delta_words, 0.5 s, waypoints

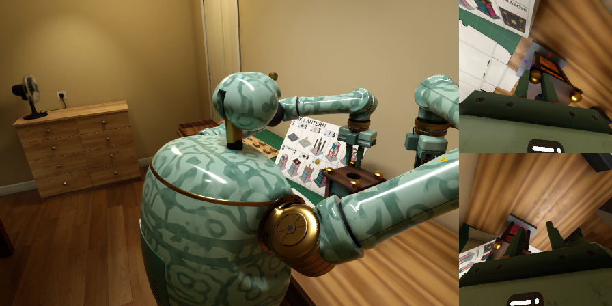R 462 367 649, 0 100 0, -34 0 -94, 44. L 403 438 905, -2 100 -1, 67 1 -74, 24. Base. Camera 660, -2 39 92, 100 6 0

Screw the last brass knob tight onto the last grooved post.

R right 1 down 1 away 1 tipaway 0 L right 2 near 4 tipnear 1 cw 69 close 8 B500500500
